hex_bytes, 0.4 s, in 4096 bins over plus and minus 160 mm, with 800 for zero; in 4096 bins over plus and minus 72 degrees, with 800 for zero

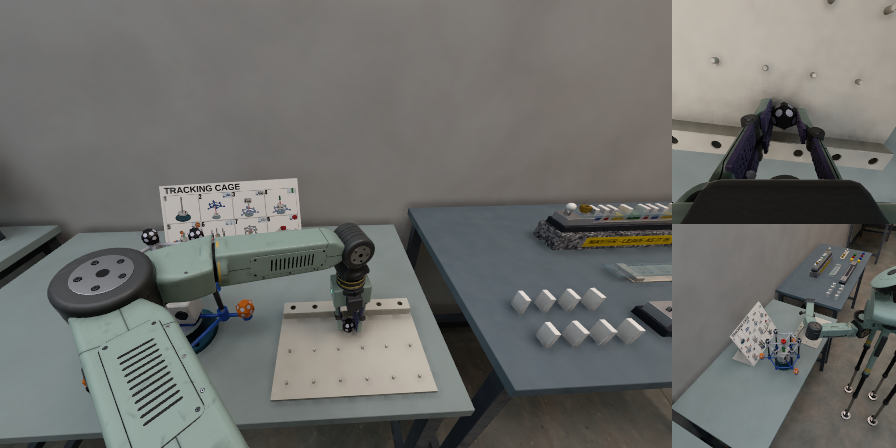R 32 550 386, 0 100 0, -98 0 -18, 30. Base. Camera 580, 0 55 83, 100 0 0

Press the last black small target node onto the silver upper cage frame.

7FE80D7B3800800800FEF800800800
